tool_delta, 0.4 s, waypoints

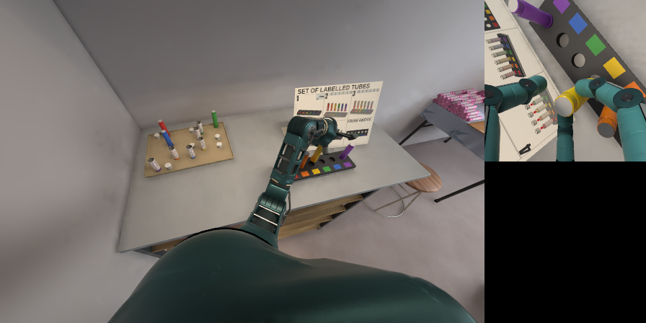R 327 489 444, 44 87 24, -76 50 -43, 33, tips 0 -32 153, 18 11 153, -18 11 153. Base. Head -18 53. Camera 641, 0 80 59, 100 0 0

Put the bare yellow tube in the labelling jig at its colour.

R500511518500500500485t500500500i493496497m506496497
